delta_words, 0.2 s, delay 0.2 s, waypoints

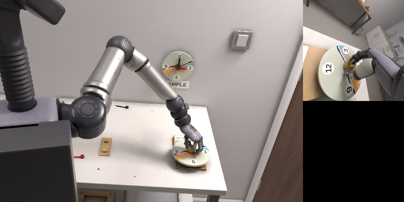R 208 771 869, 0 100 0, 77 0 -64, 29, tips 12 18 104, 20 60 105, 5 60 105, -8 34 55. Base. Camera 830, 3 54 84, 100 -6 0

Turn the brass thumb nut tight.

R left 1 near 1 ccw 4 close 11t501505500i500495500m500495500r500500499 B500500500
